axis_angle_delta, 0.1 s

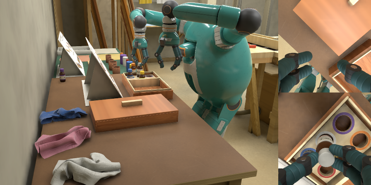R 409 -78 124, 0 -1 -100, -72 70 -1, 14, tips 0 -16 145, 12 14 146, -12 16 147. L 386 339 211, 1 -1 -100, 72 -70 1, 37, tips 0 28 146, 12 -26 147, -12 -26 147. Base. Camera 779 1414 502, -22 -91 -34, -97 24 0

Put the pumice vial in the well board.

right position: 0.0 -0.1 -0.5; gripper: 0.1; thumb: 0.0 1.5 -0.6; index: 0.0 -1.1 -0.4; middle: 0.0 -1.3 -0.5
left position: 0.0 0.0 0.0; gripper: 3.7; index: 0.0 0.0 0.0; middle: 0.0 0.0 0.0
base: 0.0 0.0 0.0
